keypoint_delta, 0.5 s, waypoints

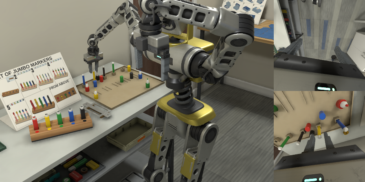R -305 838 1869, -11 98 14, -79 0 -61, 30. L 28 419 917, 0 100 0, 61 0 -79, 110. Base. Camera 935, -2 47 88, 100 4 0

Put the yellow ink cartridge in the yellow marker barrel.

R500493500476500482523500518 L500500500 B500500500
